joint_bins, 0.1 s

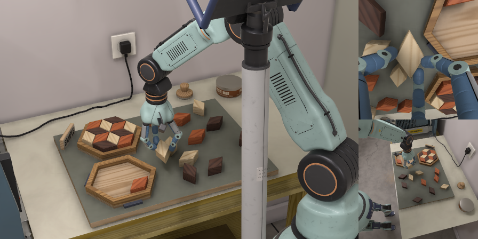R joints -35 28 99 -5 47 -16, 410 291 109, 1 1 -100, 58 81 1, 30, tips 0 -42 146, 11 6 145, -11 7 145. Torso joints 289. Base. Camera -928 630 1111, 80 -24 -55, -30 -96 -1

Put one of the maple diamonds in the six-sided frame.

122 132 123 128 129 124 26 128 128 128 128 128 128 128 128 128 128 128 128 128
